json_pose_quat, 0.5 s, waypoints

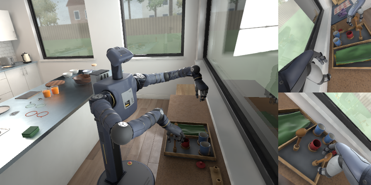R 468 -37 91, 0 0 -100, 92 39 0, 45, tips 15 16 125, 24 77 125, 6 77 125, -10 40 66, -22 39 60. L 522 359 224, 0 0 -100, -70 71 0, 40, tips 15 -20 125, 24 -74 126, 6 -75 126, -10 -41 66, -21 -39 59. Base. Camera 739 -858 768, -49 79 -37, 86 50 -7
{"right": {"position": [0.468, -0.037, 0.091], "rotation": [0.002, -0.551, -0.835, 0.001], "gripper": 0.045, "thumb": [0.015, 0.016, 0.125], "index": [0.024, 0.077, 0.125], "middle": [0.006, 0.077, 0.125], "ring": [-0.010, 0.040, 0.066], "little": [-0.022, 0.039, 0.060]}, "left": {"position": [0.522, 0.359, 0.224], "rotation": [0.001, 0.381, -0.925, -0.002], "gripper": 0.040, "thumb": [0.015, -0.020, 0.125], "index": [0.024, -0.074, 0.126], "middle": [0.006, -0.075, 0.126], "ring": [-0.010, -0.041, 0.066], "little": [-0.021, -0.039, 0.059]}, "base": [0.000, 0.000, 0.000]}

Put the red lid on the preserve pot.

{"right": {"position": [0.497, -0.043, 0.171], "rotation": [-0.003, -0.558, -0.830, 0.002], "gripper": 0.034, "thumb": [0.015, 0.023, 0.125], "index": [0.024, 0.072, 0.125], "middle": [0.006, 0.072, 0.125], "ring": [-0.010, 0.040, 0.065], "little": [-0.021, 0.039, 0.060]}, "left": {"thumb": [0.015, -0.019, 0.125], "ring": [-0.010, -0.041, 0.065]}}
